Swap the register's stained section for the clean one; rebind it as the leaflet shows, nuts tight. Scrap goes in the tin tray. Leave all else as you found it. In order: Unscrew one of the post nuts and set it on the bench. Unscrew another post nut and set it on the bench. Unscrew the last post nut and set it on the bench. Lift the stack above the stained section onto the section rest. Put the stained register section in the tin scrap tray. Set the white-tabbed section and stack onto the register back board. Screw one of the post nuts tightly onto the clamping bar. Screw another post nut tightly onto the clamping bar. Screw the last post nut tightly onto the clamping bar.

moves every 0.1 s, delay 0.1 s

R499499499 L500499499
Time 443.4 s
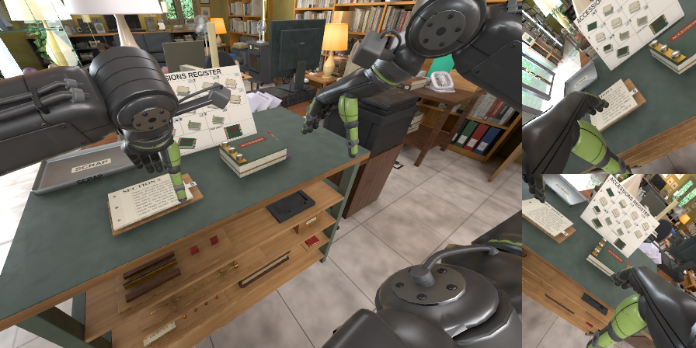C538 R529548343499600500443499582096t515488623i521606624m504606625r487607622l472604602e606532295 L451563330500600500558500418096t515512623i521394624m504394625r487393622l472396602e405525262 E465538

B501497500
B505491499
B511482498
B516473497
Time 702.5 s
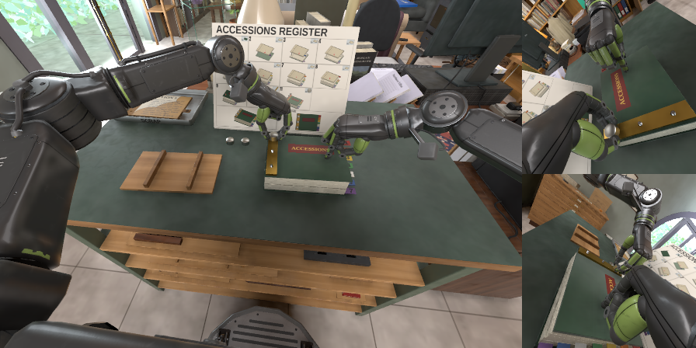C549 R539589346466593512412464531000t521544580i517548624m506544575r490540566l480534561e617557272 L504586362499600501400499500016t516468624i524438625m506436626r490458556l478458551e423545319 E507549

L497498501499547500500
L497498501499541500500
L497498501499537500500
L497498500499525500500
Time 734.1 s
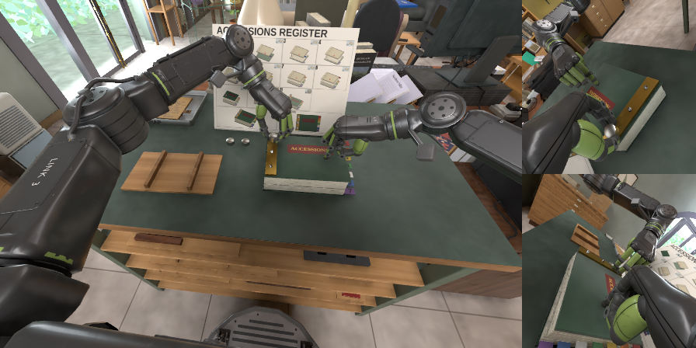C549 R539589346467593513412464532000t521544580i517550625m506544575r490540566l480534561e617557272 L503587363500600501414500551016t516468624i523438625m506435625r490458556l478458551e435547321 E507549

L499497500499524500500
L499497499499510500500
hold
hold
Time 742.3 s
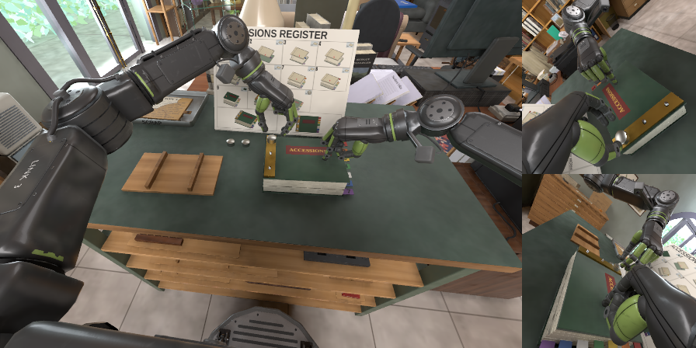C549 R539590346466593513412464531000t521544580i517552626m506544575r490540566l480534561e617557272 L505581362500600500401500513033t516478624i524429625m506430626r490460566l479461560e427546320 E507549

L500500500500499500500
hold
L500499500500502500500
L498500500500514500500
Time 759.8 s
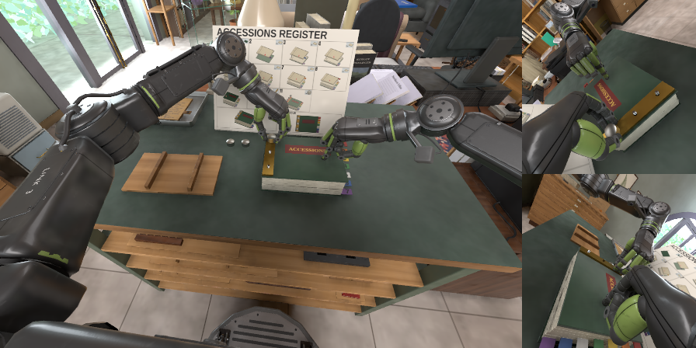C549 R539590346466593513412464531000t521544580i516553626m506544575r490540566l480534561e617557272 L502588363501600499403501525014t520467624i524438626m505438625r490457556l478459551e428552320 E507549

Lt498494498i499504499m500503499
Lt500501500i500499500m500499500
Lt500503500i500497500m500497500
Lt500505500i500495500m500496500
L499499500t497510500i499491499m500492500r500502504l500500503
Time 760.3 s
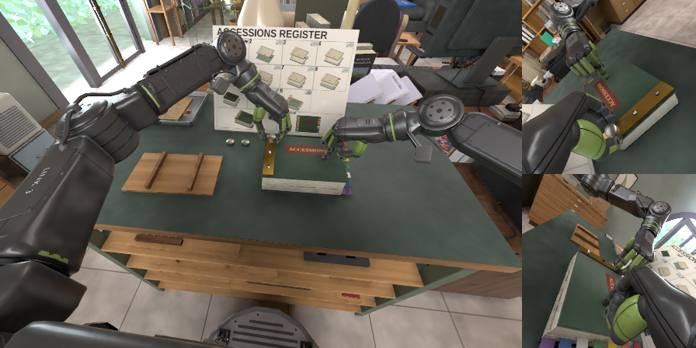C549 R539590346466593513412464531000t521544580i516553626m506544575r490540566l480534561e617557272 L502588363500600499403500525020t521470624i524434626m505435625r490457556l478459551e428552320 E507549

Lt496507501m501492500r500501503l500501503
Lt496504500i500497499m501496500r500502507l501502506
Lt497501500i500501500m501500500
Lt498500500r500500503l500500503
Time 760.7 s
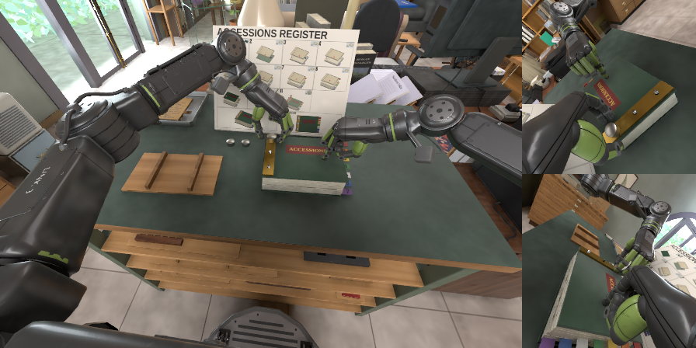C549 R539590346466593513412464531000t521544580i516553626m506544575r490540566l480534561e617557272 L502588364500600500403500525034t517477624i524428625m506428625r490460563l479461557e429552320 E507549

L500498499r500500502l500500502
L500492499r500500502
L497485500501499500500
L486480504501494500500r500500502l500500501
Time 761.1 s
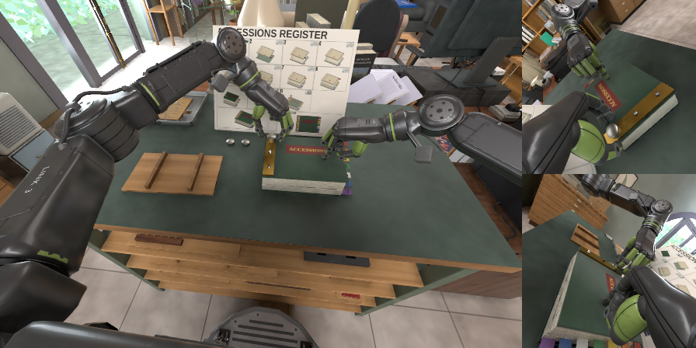C549 R539590346466593513412464531000t521544580i516553626m506544575r490540566l480534561e617557272 L502585364500600500403500524034t515477624i524429626m506429625r490460565l478461559e428551320 E507549

L474481508500487500500
L468491512499477500500
L468503514500468500500e462498489
L475515514500462500500e462501487
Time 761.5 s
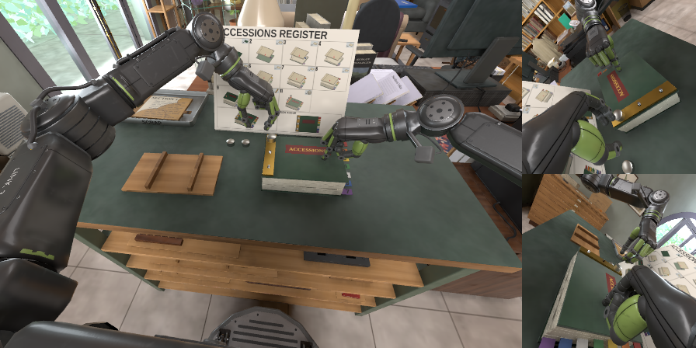C549 R539590346466593513412464531000t521544580i516553626m506544575r490540566l480534561e617557272 L490581369500600500400500492034t515477624i524429626m506429625r490460566l478460559e415548317 E507549

L483521513500460500500e472502489
L489525512500460500500e479502491
L490526511500461500500e485503493
L492520509500467499500e492499496
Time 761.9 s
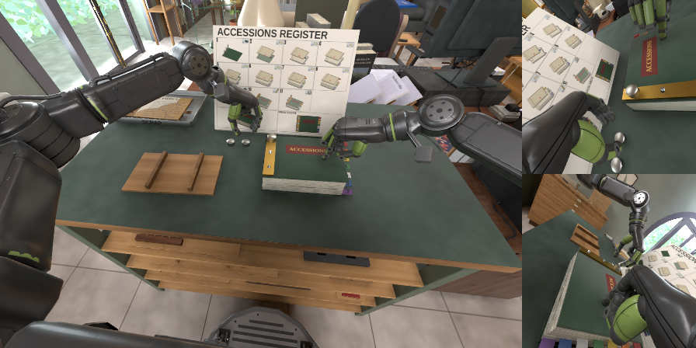C549 R539591346467593513412464531000t521544580i516553626m506544575r490540566l480534561e617557272 L484592374500600500422500438034t515477624i524429626m506429625r490460566l478460559e406550313 E507549

L494516507500473500500
L497508504500484500500
hold
hold
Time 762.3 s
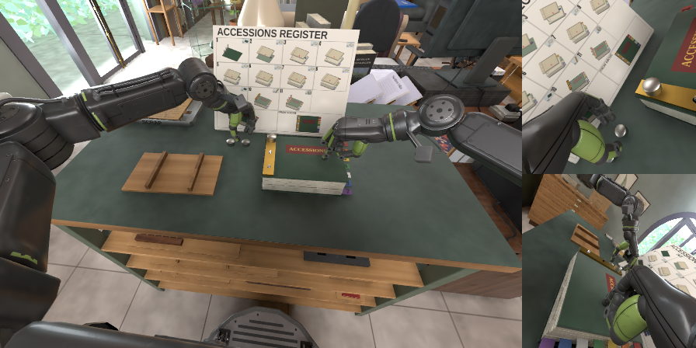C549 R539590346466593513412464531000t521544580i516553626m506544575r490540566l480534561e617557272 L482596376500600500440500420034t515477624i524429626m506429625r490460566l478460559e405549313 E507549

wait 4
L501499499
hold
hold
hold
L502506500
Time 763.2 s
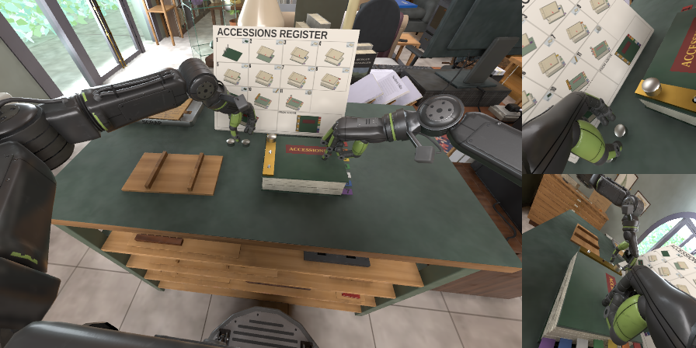C549 R539590346467593513412464531000t521544580i516553626m506544575r490540566l480534561e617557272 L482596376500600500440500420034t515477624i524429626m506429625r490460566l478460559e405549313 E507549

L505512501
L504514501
L502512500
L501510500
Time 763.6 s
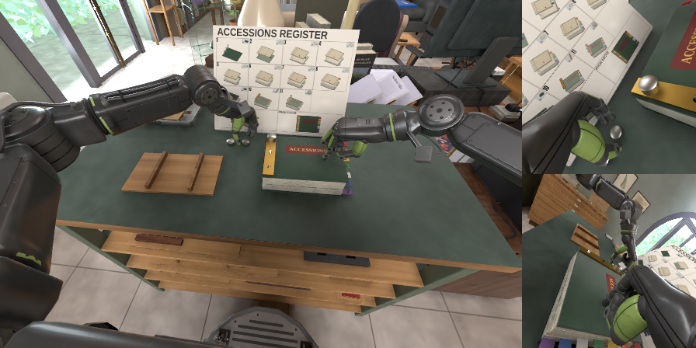C549 R539590346466593513412464531000t521544580i516553626m506544575r490540566l480534561e617557272 L483601377500600500440500420034t515477624i524429626m506429625r490460566l478460559e406552313 E507549

L500508500
L500505499
hold
hold
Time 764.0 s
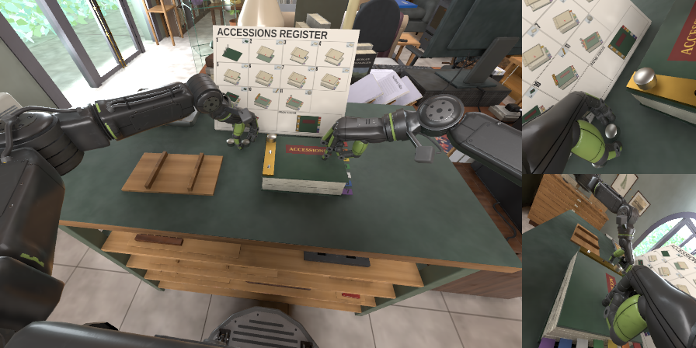C549 R539590346467593513412464531000t521544580i516553626m506544575r490540566l480534561e617557272 L484604377500600500440500420034t515477624i524429626m506429625r490460566l478460559e406553313 E507549

hold
Lt500495500i500506500m500505500
hold
Lt500495500i500506500m500505500
Lt500495500i500506500m500505500
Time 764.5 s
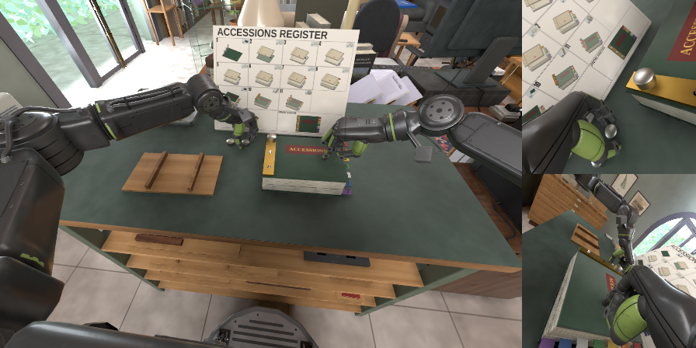C549 R539590346467593513412464531000t521544580i516553626m506544575r490540566l480534561e617557272 L484604377500600500440500420025t515474625i524434626m506434625r490460566l478460559e406553313 E507549

Lt500495500i500506500m500505500
Lt500494500i500507500m500505500
Lt500499500i500503500m500503500
Lt501492497i499504498m500503498r500500499
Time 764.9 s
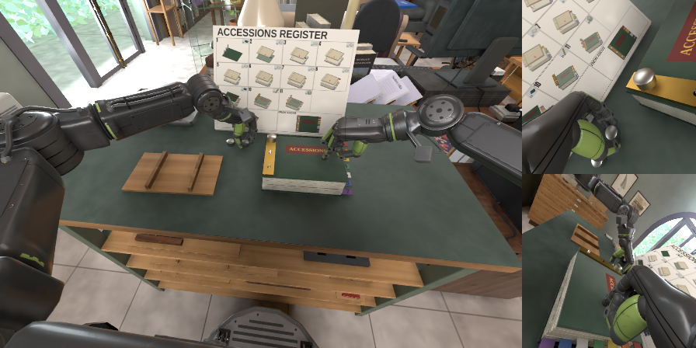C549 R539590346467593513412464531000t521544580i516553626m506544575r490540566l480534561e617557272 L484604377500600500440500420019t515473625i524439626m506438626r490460566l478460559e407553313 E507549

Lt501485495i499506497m500505497r500500497l501500498
Lt502479494i498508497m499507497
Lt501482495i498509497r500500497l501500497
Lm500508497r500500497
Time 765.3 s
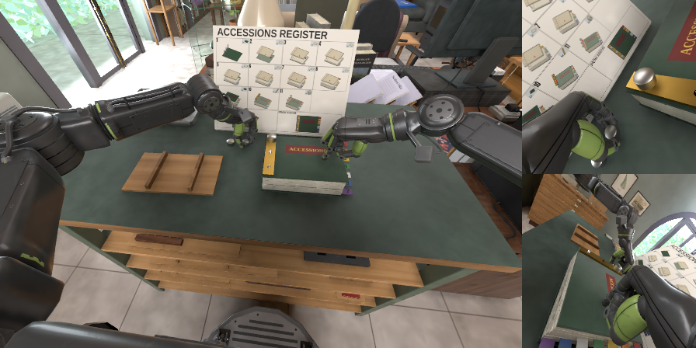C549 R539590346466593513412464531000t521544580i516553626m506544575r490540566l480534561e617557272 L484604377500600500440500420016t515470624i524439625m506438625r490460564l479460558e407553313 E507549

L499500500r500500497l500500498
L499499500r500500497l500500498
L500493499500499500500
L500482499500497500500r500500497l500499498
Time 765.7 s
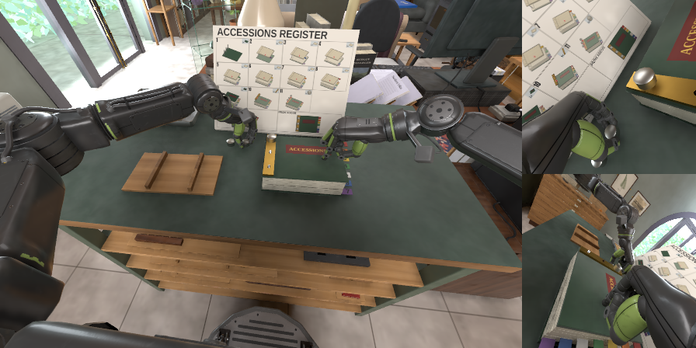C549 R539590346466593513412464531000t521544580i516552626m506544575r490540566l480534561e617557272 L483603377500600500440500420016t515470624i524439625m506438625r491460560l479460555e406553313 E507549

L502473493500488500500
L505469483500474500500r500499498l500499498
L508470476500464501500
L509471473500459501500e521476508
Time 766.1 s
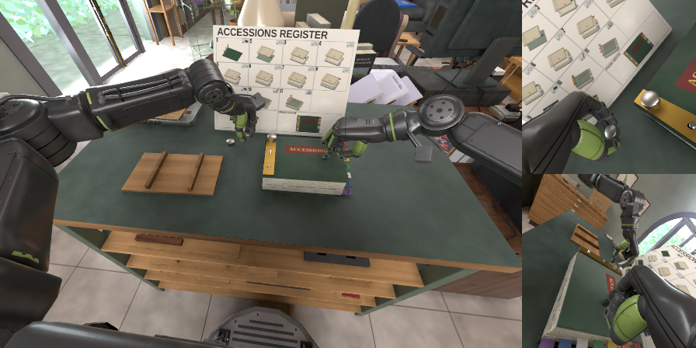C549 R539590346467593513412464531000t521544580i516552626m506544575r490540566l480534561e617557272 L485591371500600500470500405016t515470624i524439625m506438625r491459557l478459552e408546314 E507549

L510475472500458501500r499499499l500499498e530475510
L512478473500458501500e538479511
L516483475500458501500e547481511
L519490478499458501500t501484495r500498499e553473507
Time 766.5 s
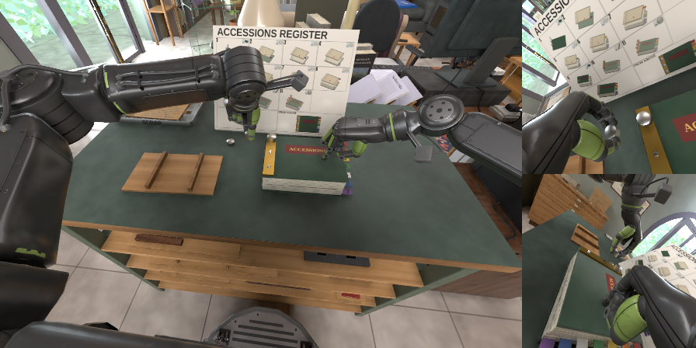C549 R539590346467593513412464531000t521544580i516552626m506544575r490540566l480534561e617557272 L490582359501600501532500405016t515470624i524439625m506438625r490458556l478458551e423537318 E507549

L523497481499458501500e559466501
L525501482499458501500e562467495
L521505485500463501500e556475492
L513509491500472501500e541485492
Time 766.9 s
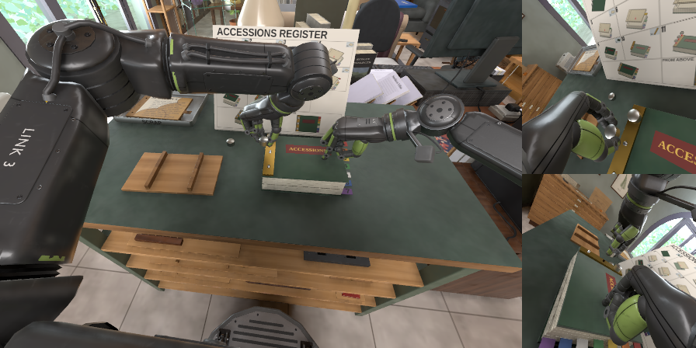C549 R539590346466593513412464531000t521544580i516553626m506544575r490540566l480534561e616557272 L500582352500600500580500440016t515470624i524439625m506438625r490457556l478458550e447524317 E507549

L506509496500482500500e525493495
L502504499500492499500e511498498
hold
hold
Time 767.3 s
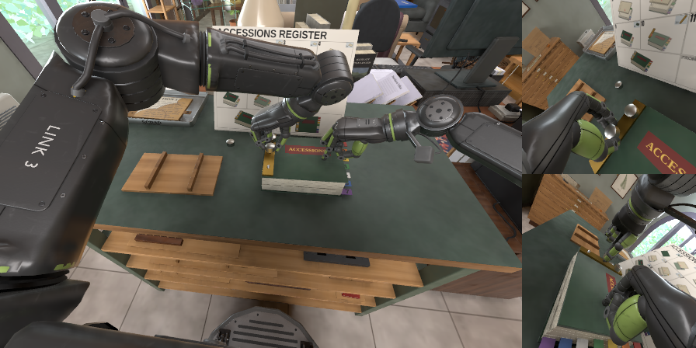C549 R539590346466593513412464531000t521544580i516553626m506544575r490540566l480534561e617557272 L502585351500600500589500454016t515470624i524440625m506438625r490457556l478458550e454522316 E507549

L499499499500500500500
hold
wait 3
L498499500
hold
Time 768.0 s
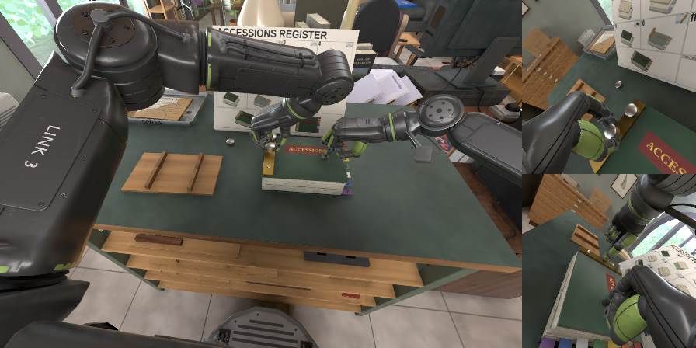C549 R539590346466593513412464531000t521544580i516553626m506544575r490540566l480534561e617557272 L502585351500600500589500454016t515470624i524440625m506438625r490457556l478458550e454522316 E507549

hold
Lm499509496
hold
hold
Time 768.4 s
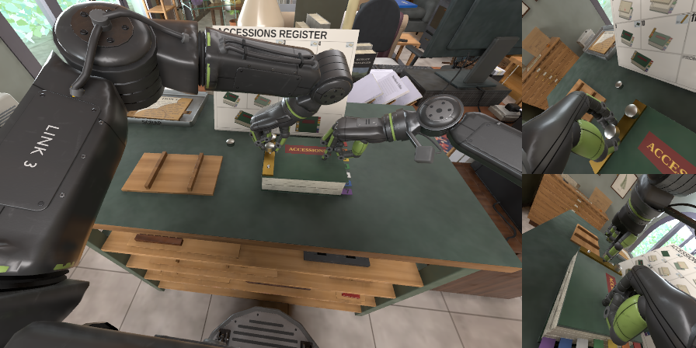C549 R539590346466593513412464531000t521544580i516553626m506544575r490540566l480534561e617557272 L502585351500600500589500454016t515470624i524440625m506438625r490457556l478458550e453522316 E507549

L500502500
L500504500
L500504499
L500503499
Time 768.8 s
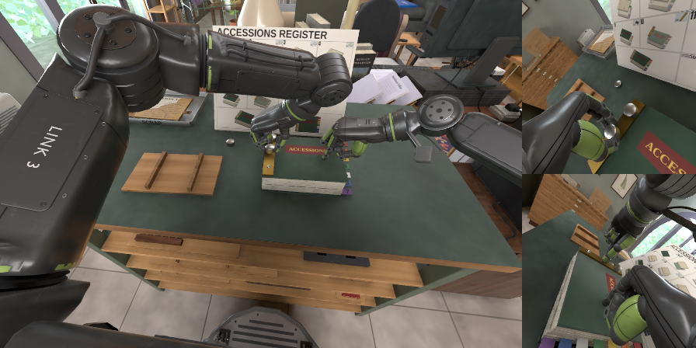C549 R539590346466593513412464531000t521544580i516553626m506544575r490540566l480534561e617557272 L502587351500600500589500454016t515470624i524440625m505438625r490457556l478458550e454523316 E507549

L499502500
hold
hold
L499500500500507500500
L499499500500516500500
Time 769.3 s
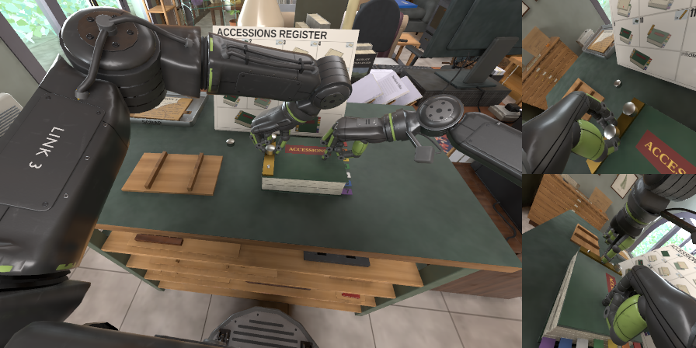C549 R539591346466593513412464531000t521544580i516553626m506544575r490540566l480534561e617557272 L502587351500600500588500453016t515470624i524440625m505439625r490457556l478458550e453523316 E507549

L499499500500532500500
L499500500499548499500e463490499
L499500500499554499500
L499500500500555499500e451498496
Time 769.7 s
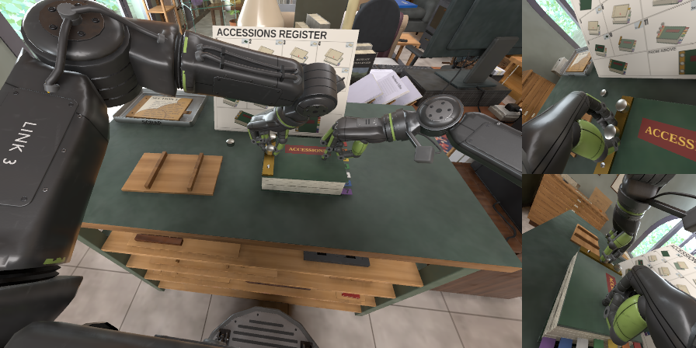C549 R539591346466593513412464531000t521544580i516553626m506544575r490540566l480534561e617557272 L502587351500600500550500414016t515470624i523441625m505439624r490457556l478458550e439520316 E507549

L499500499500556499500
L499500499500556500500
L499500499500552500500e457513494
L499500499500547499500e467507492
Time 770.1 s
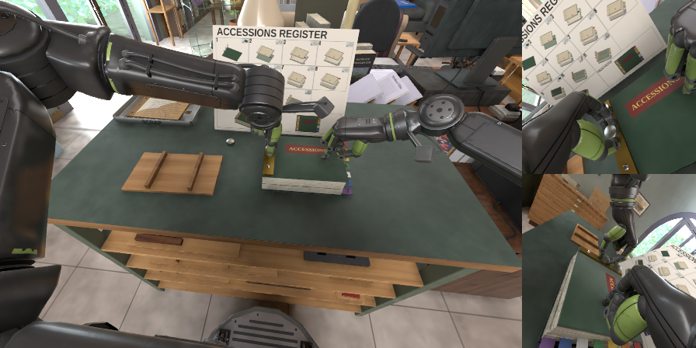C549 R539590346466593513412464531000t521544580i516553626m506544575r490540566l480534561e617557272 L502587351499600500481500402016t516471624i523440625m505440624r490457556l478458550e423522314 E507549

L499500499499543499500
L499499499499540499500
L499499499499537499500
L499499499500537499500t499483495m501507497
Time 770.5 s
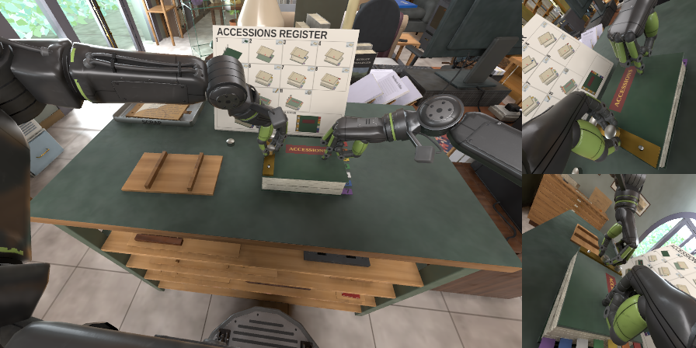C549 R539590346466593513412464531000t521544580i516553626m506544575r490540566l480534561e617557272 L502587351500600500420500440016t516470624i524440625m505439624r490457556l478458550e410529312 E507549

L499499499500539500500e500540509
L499498499500540500500e509548512
L499498500499544500500e521544513
L498499500499550500500
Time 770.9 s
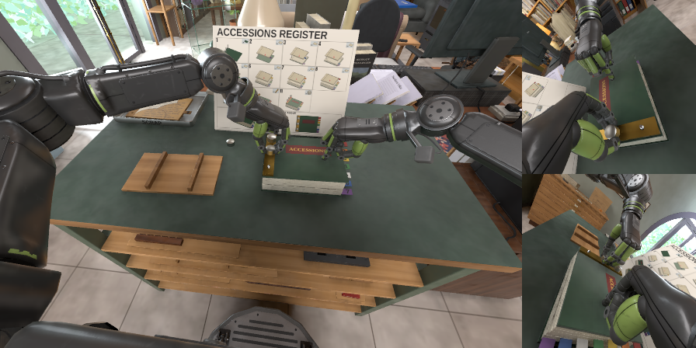C549 R539590346466593513412464531000t521544580i516552626m506544575r490540566l480534561e617557272 L502587350500600501400500494016t515470624i524440625m506438625r490457556l478458550e414547317 E507549

L498499500500553500500
L498498500500555500500e551500512
Re500504500 L498498500500542500500e542492508
L499498500500520500500
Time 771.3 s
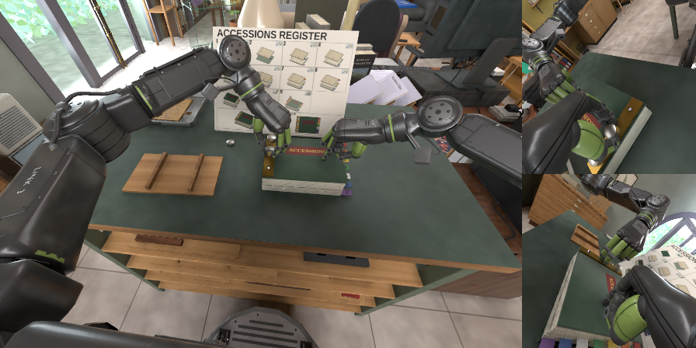C549 R539591346466593513412464531000t521544580i516553626m506544575r490540566l480534561e617558272 L501588350500600499424501566016t514469624i524439625m506438625r490457556l478458550e432550321 E507549

hold
hold
L499499500500500500500
Lt501485495
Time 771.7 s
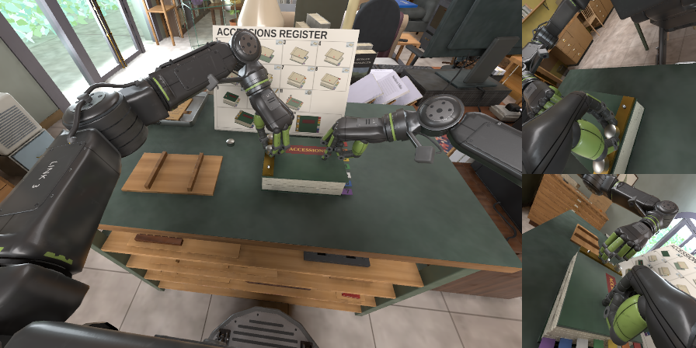C549 R539590346466593513412464531000t521544580i516553626m506544575r490540566l480534561e617557272 L501587350500600499431501572016t514469624i524439625m506437625r490457556l478458550e433549321 E507549

hold
hold
L499498500501499500500t501488497i499507498m500508497
L499498500501497501500t500495499i500503499m500503499
L499498499501492501500t500501500i500499500m500499500
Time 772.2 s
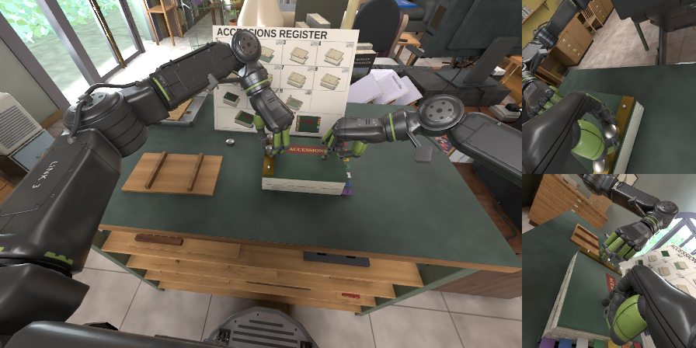C549 R539590346466593513412464531000t521544580i516553626m506544575r490540566l480534561e617557272 L501587350501600500430501572016t514469624i524439626m507437625r490457556l478458550e433549321 E507549

L499498499500483500500t500503500i499497500m500497500
L499499499500467500500t500504500i499495500m500495500
L499500499500453500500e456496490
L500500499500448500500m500498500
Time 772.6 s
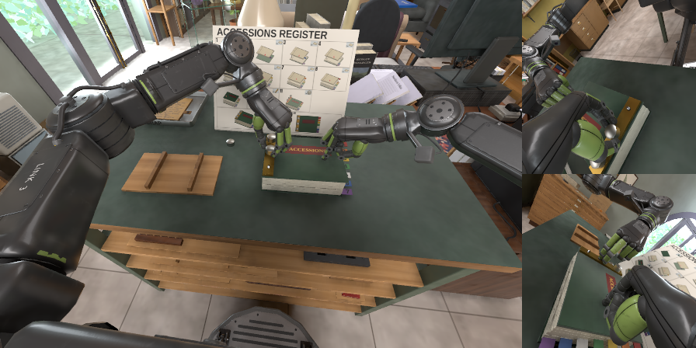C549 R539590346466593513412464531000t521544580i516553626m506544575r490540566l480534561e617557272 L501587350500600500414500550023t514473624i524436626m507434625r490457556l478458550e425549320 E507549

L501499498500448500500t501501500i500497500r500502504l500502504e466470486
L502499498500453499500r500501503l500501503e476454485
L500499498500459499500r500502507l501502506e488455487
L500501499500463500500r500501504l501501503
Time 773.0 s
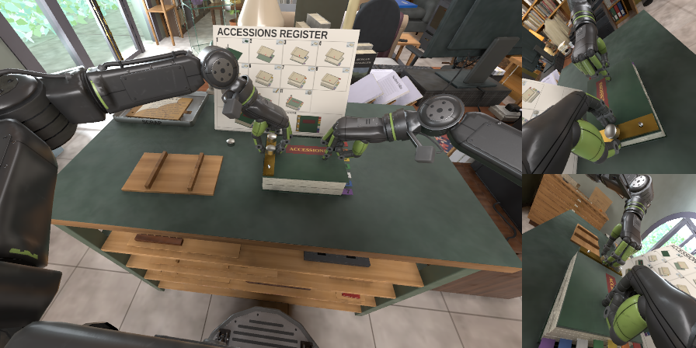C549 R539590346467593513412464531000t521544580i516552626m506544575r490540566l480534561e617557272 L502587350500600500404500471028t515474624i524432626m506432625r490458559l478460553e410533313 E507549

L500500500500463500500r500500504l500500502
L501499500500463500500r500500502l500500502e513469495
L500499499500462500500r500500502l501501502
L501499499500458500500r500500502l501501503
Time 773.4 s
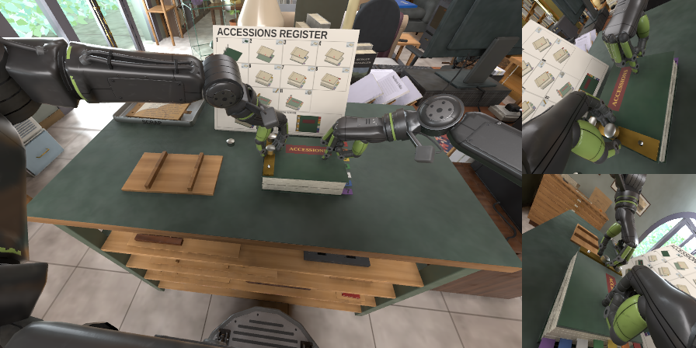C549 R539590346466593513412464531000t521544580i516552626m506544575r490540566l480534561e617557272 L502587350500600500428500430028t515474624i524432626m506432625r490459564l478460557e413524311 E507549

L501499500500453500500r500500502e535481503
L501499501500448501500r500501501
L501499501500446501500
L501499500500444501500e554493503
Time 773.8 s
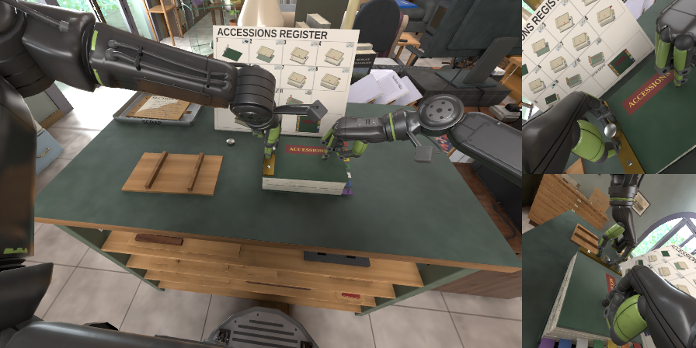C549 R539590346467593513412464531000t521544580i516552626m506544575r490540566l480534561e617557272 L502587351500600500499500400028t515474624i524432626m506432625r490460566l479461560e432515313 E507549

L500499500500444501500
L500499500500444501500
L500500499500444500500e546511501
L501499498499459500500
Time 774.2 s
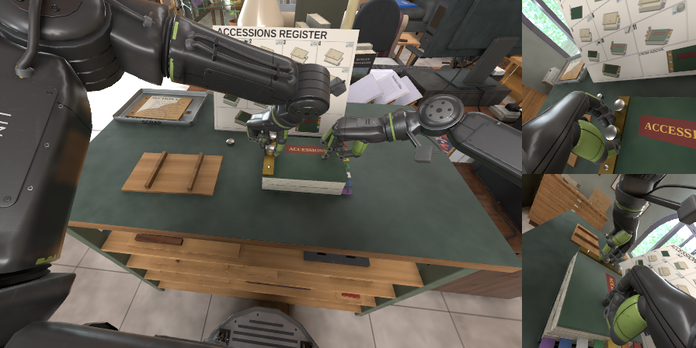C549 R539590346466593513412464531000t521544580i516553626m506544575r490540566l480534561e617557272 L502587351500600501574500432028t515474624i524432626m506432625r490460566l479461560e453516313 E507549

L500499498499482501500
L499500499
hold
Lt500499500i500502500m500501500
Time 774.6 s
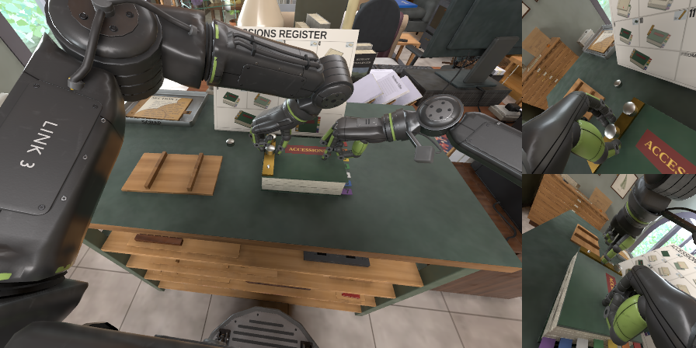C549 R539590346466593513412464531000t521544580i516553626m506544575r490540566l480534561e617557272 L502587351499600500589501454028t515474624i524432626m506432625r490460566l479461560e456518313 E507549

Lt500495500i500506500m500505500
L500499500
L500499500500501499500t500495500i500506500m500505500
Lt500501500i500506500m500501500
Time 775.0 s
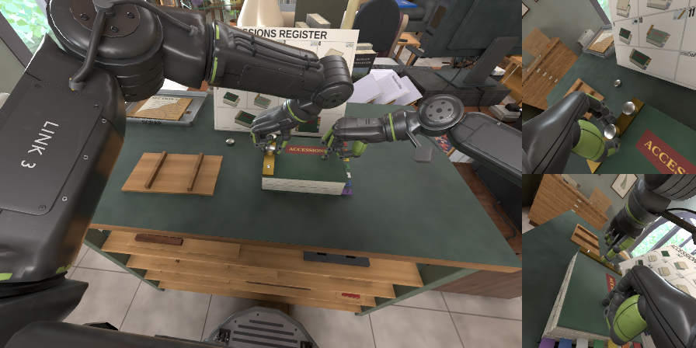C549 R539590346466593513412464531000t521544580i516553626m506544575r490540566l480534561e617557272 L502587351500600500589500454020t515471625i524437626m507435626r490460566l479461560e456518313 E507549

L500499499500505500500t500498499i500502499m500502499
L500500499500512500500t501491497i499504498m500505498r500500499l500499499
L499500499500526500500t502484496i498506497m499507497r500500497l500500497
L498499499500542500500i498508498m499508497l501500497
